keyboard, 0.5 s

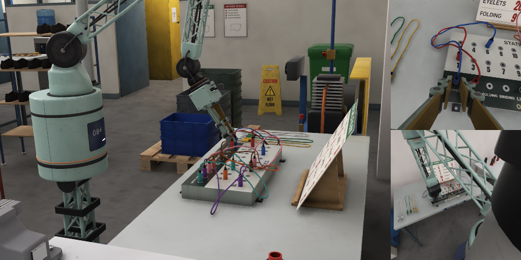R 127 552 1881, 49 85 -18, -35 0 -94, 21. Base. Camera 633, -1 26 96, 100 4 0

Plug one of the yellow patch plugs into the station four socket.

> a11 r44 w4 i4 e2 j4
